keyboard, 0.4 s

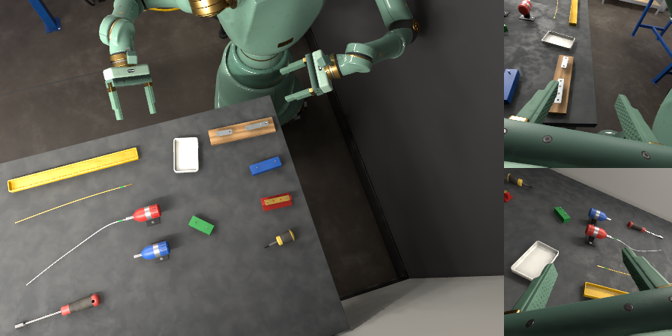R -271 992 447, 20 45 -87, -74 -52 -43, 89. L 144 1016 553, -86 49 -13, -14 1 99, 78. Camera 2029, 4 96 28, 100 -4 0

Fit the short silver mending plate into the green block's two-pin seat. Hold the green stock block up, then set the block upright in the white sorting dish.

R> d41 f39 s73 i3 e7 l2 x8 L> a47 f24 s25 i2 q1 l5 x11
